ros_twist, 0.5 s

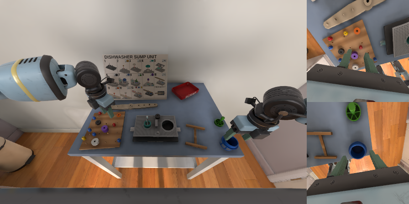R 368 -345 82, 0 0 -100, -1 -100 0, 68. L 479 218 100, 0 0 -100, -55 -84 0, 38. Base. Head 0 46. Camera 177 0 490, 69 0 -72, 0 -100 0

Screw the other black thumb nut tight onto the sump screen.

right_twist: {linear: {x: 0.000, y: 0.000, z: 0.000}, angular: {x: 0.00, y: 0.00, z: 0.00}}
right_gripper: {position: 0.068}
left_twist: {linear: {x: -0.004, y: 0.142, z: -0.073}, angular: {x: 0.01, y: 0.00, z: 0.42}}
left_gripper: {position: 0.038}
cmd_vel: {linear: {x: 0.000, y: 0.000}, angular: {z: 0.000}}
head: {pan: 0.00, tilt: 0.00}
